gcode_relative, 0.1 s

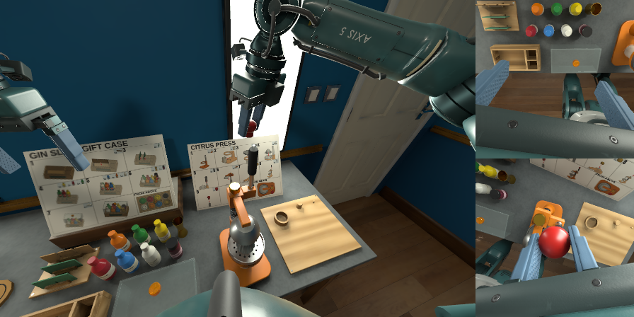R 457 -51 449, 16 14 -98, 70 -72 1, 35. L 349 320 443, 1 0 -100, 0 -100 0, 110. Base. Camera 116 -5 618, 80 -5 -60, -6 -100 0

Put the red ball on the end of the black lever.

T1 G91 G1 X-3.1 Y-2.3 Z-2.1 A0.0 B0.0 C0.0 S0.0
